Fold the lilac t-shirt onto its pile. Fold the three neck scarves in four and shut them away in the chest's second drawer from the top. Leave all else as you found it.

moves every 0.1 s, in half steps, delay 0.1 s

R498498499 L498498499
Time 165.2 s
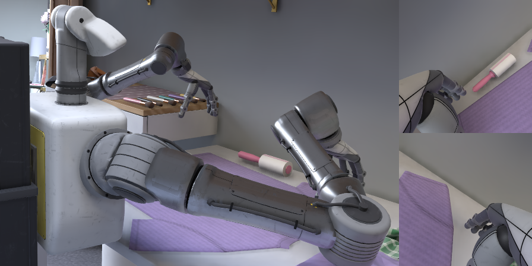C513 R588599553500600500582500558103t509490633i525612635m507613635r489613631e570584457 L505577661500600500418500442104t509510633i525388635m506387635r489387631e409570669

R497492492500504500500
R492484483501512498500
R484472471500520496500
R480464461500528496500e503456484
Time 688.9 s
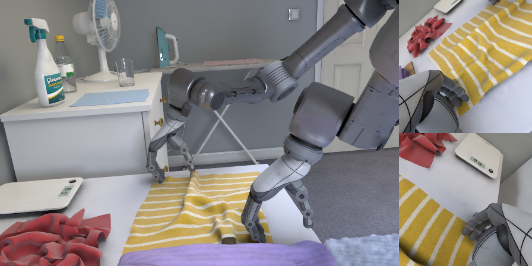C517 R475590458529596497405529509071t511507634i525594635m507594635r489595631e562540512 L532590389524597499597476494072t511493634i525405635m506405635r488405631e559486312

R494488477496490501500i501505500 L535510493499498496500m500500501
R495488474494488501500 L533510492499498496500i500502500
R495486472495488503500 L535510491497498497500
R495486472495488503500i500506500 L535510493497498497500
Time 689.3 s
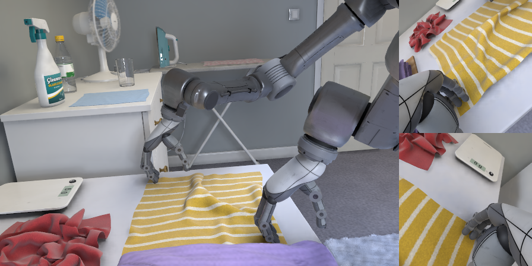C517 R472590459529596498404529506071t511507634i525594635m507595635r489595631e561538511 L537590388525597500597475496072t511493634i525405635m507405635r488405631e561487310

R495484470494486501500m499503501 L536510495497498497500i499501500
R496482470 L535510493498498499500
R500482467495488503500 L530510495e490496511
R503482464 L524510496e488492511
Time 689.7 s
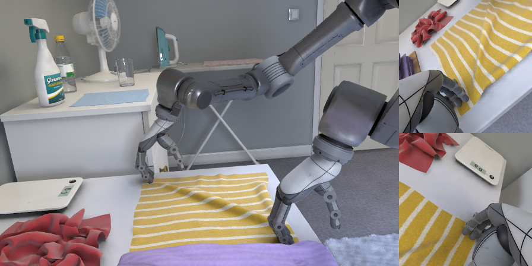C517 R468590459529596499404529503072t511507634i525595636m506595635r489595631e559536510 L543590386524597501597476498072t511493634i525405635m507405635r488405631e563490308

R505482464495488503500 L516510498497500497500i500501500
Rm501503500
hold
R513482462i500506499
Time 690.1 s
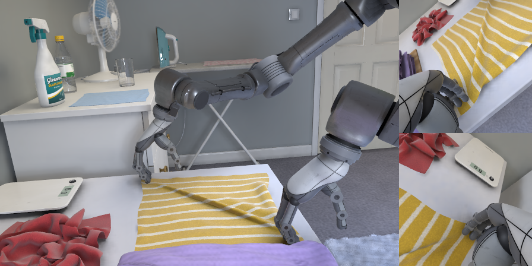C517 R467590460529596499404529502072t511507634i525594636m506595636r489595631e558536510 L545590386524597500597476499072t511493634i525405635m507405635r488405631e563490308

Lt500501500i500502500
R513476462t501503500i500499500m500497500r500496500 L508502498t500498500i500505500m500504500r500504500
R515466463t501504500i500495500m500495500r500495500 L506488499500500498500t501497500i500506500m500505500r500505500
R516450465495492505500t501504500r500495500 L500472500498500500500i500505500m500505500r500505500
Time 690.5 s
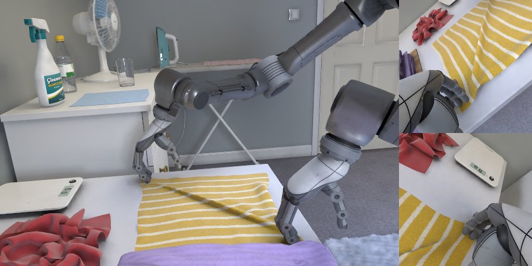C517 R467590460529596499404529502070t512508634i525594635m507594635r489593631e558536510 L545589386525597500597475499069t512492634i525408635m507407635r488407631e563490308

R517434469t501504500i500495500m500495500r500497500 L492460502499500502500t501497500m500503500
R528436472496492509500t500506500m500498500r500495500 L479462505498500507500t501496500
R541450473495494514500t501516499i499492500m500495500r500495500 L462474506498502509500t500498500i500502500m500501500r500503500e479468524
R545462476498496515500t499500500i500499500m500499500r500501500 L451482509499502511500t500490499i500507500m500504499r500501500e478474526
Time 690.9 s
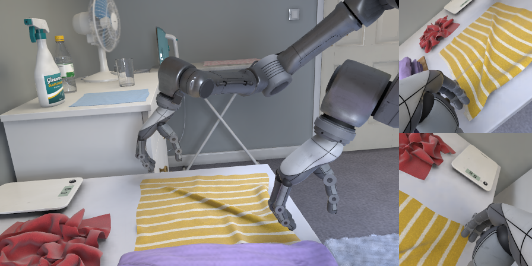C517 R470582460525597500403525502058t513515634i525588635m507589635r489587631e559535513 L540581386521598501598479499061t512488634i525412635m507411635r488411631e563484307

R546468478498496515500t499496500r500503500 L451484509499500511500t500500499i501500500m500501500e476480529
R547472482500496515500e496504493 L450484507499500511500t500501500i500498500m500499500
R545474489499498513500i500502500m500501500 L450484507499500511500i500496500
R547474488499498513500i500501500 L448484507499500511500
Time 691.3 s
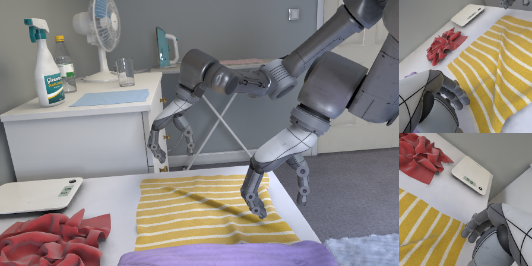C517 R478576458514599500401514502057t513514634i525588635m507588635r489589631e565540519 L527576388513599500599487499058t513486634i525413635m507412635r488412631e560478309

R553486489501498510500 L448488507499500511500
R555492490501498510500 L448492505499500511500
R556496494500498508500 L448494505501500510500e479502530
R556498494500500508500 L446496506501500510500
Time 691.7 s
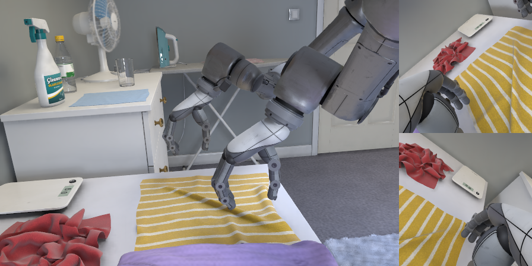C517 R488572457505600499400505502058t513514634i525588635m507588635r489589631e571544523 L514573389506600500600494499059t512487634i525412635m507412635r488412631e559476311

R554498492502500508500 L445498504499500511500
R548500494501500506500 L455500503498500509500
R538500494501500504500 L468498502500500506500
R524500496500500502500 L482500501
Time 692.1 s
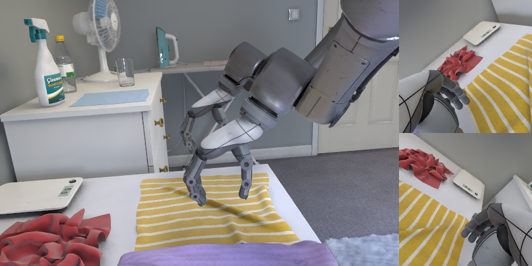C517 R498571456499600499400499502058t513514634i525588635m507588635r489589631e578548525 L502571390500600500600500499059t512487634i525412635m507412635r488412631e557476314

R512500497
hold
hold
R502504500 L506506500
R501510498 L507512502e481514530
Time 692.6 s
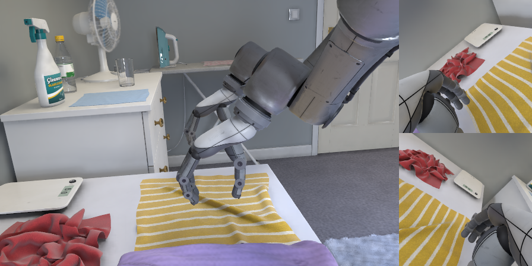C517 R500571455498600499400498502058t513514634i525588635m507588635r489589631e580549526 L500571390498600501600502499059t512487634i525412635m507412635r488412631e557476314

R500518498500498500500 L509520504
R497526497e478490485 L510528506498498500500
R495532495502498501500 L512534507498496500500
R495536495502496501500 L512538507500496500500
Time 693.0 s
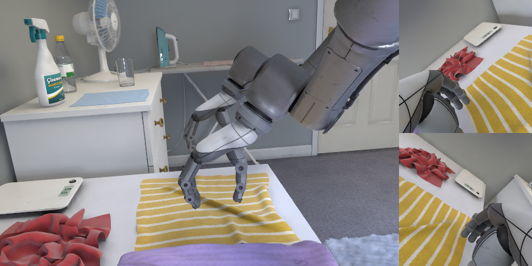C517 R499574455499600499400499501058t513514634i525588635m507588635r489589631e580549526 L500574391498600500600502500059t512487634i525412635m507412635r488412631e556478316

R495536497 L512538507500496500500
R495536497 L512538507500496500500
R497536495500498500500 L512538507498496500500
R497536495 L514538507498496500500e483536537
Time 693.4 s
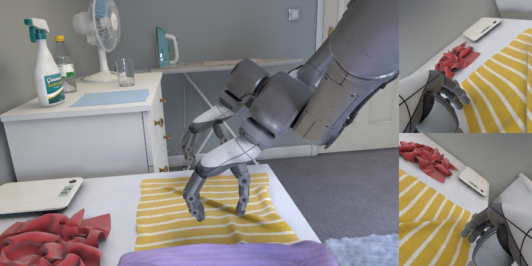C517 R497582454498600500400498500058t513514634i525588635m507588635r489589631e581551525 L502581393498600501600502503059t512487634i525412635m507412635r488412631e555485318

R495536497500498500500 L514538507
R498536499 L510536506500498500500
R500534498 L507536502
R501528498 L506532499
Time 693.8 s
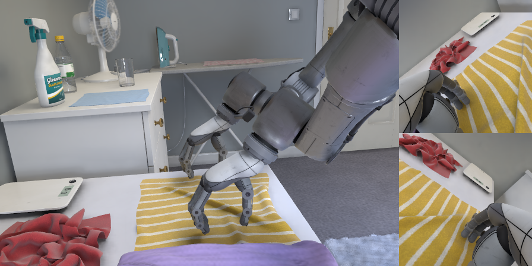C517 R496589454499600500400499499058t513514634i525588635m507588635r489589631e583553524 L503589394498600501600502506059t512487634i525412635m507412635r488412631e554492320

R503522497 L506524500
R506514499
hold
hold
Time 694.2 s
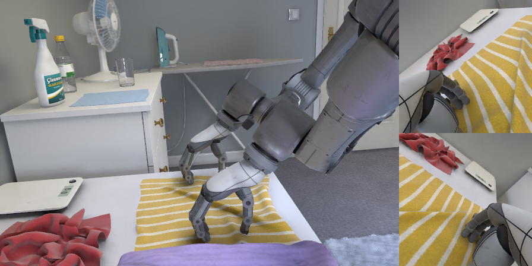C517 R495593453499600500400499498058t513514634i525588635m507588635r489589631e584554523 L503593394498600501600502506059t512487634i525412635m507412635r488412631e555495321

hold
Rt501503500i500497500m500497500r500497500 Lt501496500i500503500m500503500r500504500
Rt501505500i500495500m500495500r500495500 L506508500498500500500t501494500i500505500m500505500r500505500
Ri500495500r500495500 Li500505500m500505500r500505500
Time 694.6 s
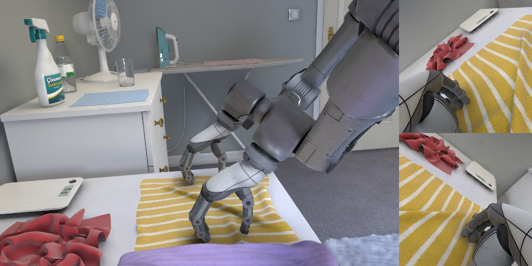C517 R495593453499600500400499498057t513514634i525588635m507588635r489589631e583554523 L503593394498600501600502506058t512487634i525412635m507412635r488412631e555495321

Ri500495500m500495500r500495500 Li500505500m500505500r500505500
Ri500495500m500495500r500495500 Lt501495500i500505500m500505500
Rt501505500
Lt501495500
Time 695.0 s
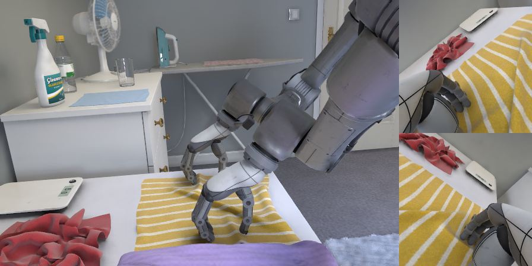C517 R496593454499600500400499498050t513515634i525581635m506581635r489582632e583554523 L504593394498600500600502506049t513484634i525419635m507419635r488419631e555495321

Lt501495500
Rt501505500 Lt501495500
Lt500493500i500503500m500502500r500502500
Rt501506500 Lt502479496i499511498m500506499r500506500
Lt503468492i499517496m500510498r500507500
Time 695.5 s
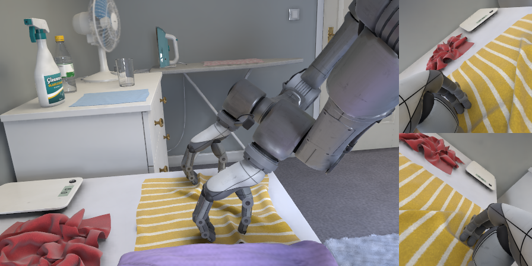C517 R496593453499600500400499498047t513516634i525579635m506580635r489580632e583554523 L504593394498600500600502506041t514480634i525423635m507422635r488421631e555495321

Lt502478494i499512497r500507500
Rt500502500r500499500 L504506501t499496500i500504500r500507500
Rt501516498i499492498m500496499r500496500 Lt497507504m500503501r500507500
Rt503529494i499485497m500492498r500494500 Lt497509504i501498502r500506500
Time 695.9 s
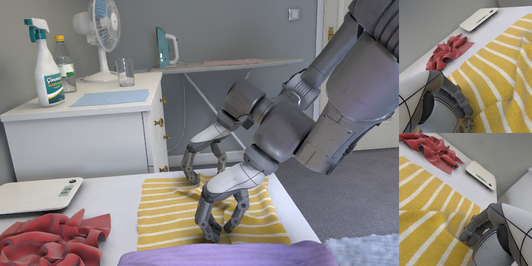C517 R496593453499600500400499499046t513516634i525579635m506579635r489579632e583554523 L503593394498600500600502506007t518457630i524436633m506431633r488430631e555495321

Rt503533492i499483496m500491498r500494500 Lt498506502r500505500
Rt501517496i499490498m500493499r500494500 Lt498505502m500501501r500504500
R504504499t498500501i500497500r500493500 Lt499505502m500501501r500503500
Rt497492504i500501502m500498502r500493500 Lt499505502i500499501r500502500
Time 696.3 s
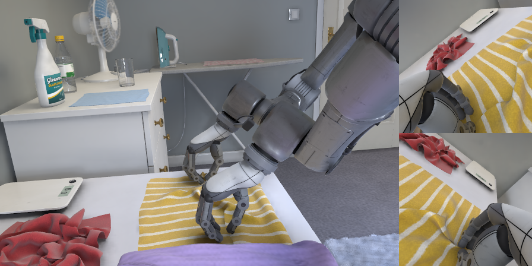C517 R495594453499600500400499499003t518546628i523562632m506569633r489571632e584554523 L503593394498600500600502506011t517462632i525435634m506434635r488437631e555495321

Rt497491504i501502502r500494500 Li500500501m500501500r500502500
R504504499500498500500t498493502m500499501r500495500
Rt499496501m500499501r500496500 Li500501500m500501500r500502500
R504506499500500500500t499496501m500499501 L506508499
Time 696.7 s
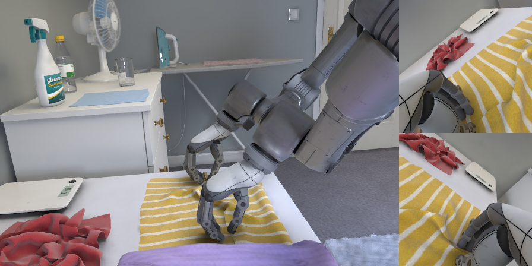C517 R495593453498600499400498498011t517538632i524563634m506567634r489564632e584554523 L503593394498600500600502506012t516463633i525435635m506435635r489439631e555495321

Rt499495502i500501501
Ri500501501
Rr500499500
Rt500502500i500497500m500498500r500498500 Lt500498500i500503500m500502500
Rt501515495i499490497m500494498 Lt501486495i499510497m500506498
Rt503529488i498482493m500490496 Lt503472488i498518493m500510496r500501500
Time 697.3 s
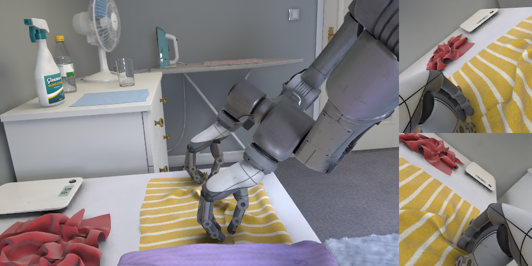C517 R495593453498600499400498498010t516537633i524562635m506565635r489561632e584554523 L503593394498600500600502506009t517462633i525437635m506437635r489440631e555495321

Rt504532484i497481491m500489496r500498500 Lt504467483i497520491m499511495r500502500
Rt503529485 L506506500t502475487r500502500
Rt503529484i499481491m499490496r500498500 Lt497514505i500495502m500494503r500501500
Rt503529484i502480491r500498500 Lt498512506i499499502m501496505r500504500
